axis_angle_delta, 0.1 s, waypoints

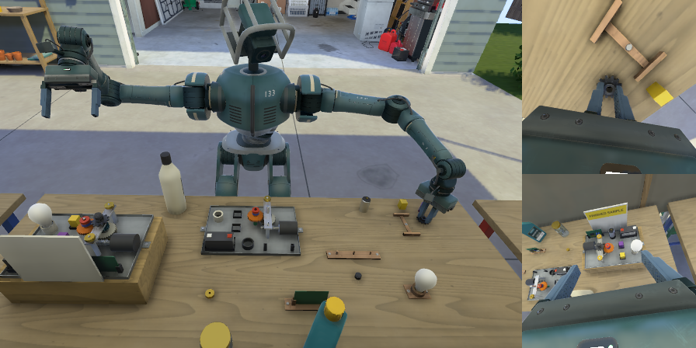R 425 -468 407, 72 7 -69, 10 -100 0, 110. L 409 614 23, 2 -1 -100, -89 -46 -1, 20. Base. Camera 1108 22 743, -79 1 -61, 0 100 2

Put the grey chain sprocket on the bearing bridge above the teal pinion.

right position: 0.1 0.1 -0.1
left position: 0.0 -0.4 1.3; rotation: -0.24 0.21 -0.95 0.7; gripper: 1.5
base: 0.0 0.0 0.0
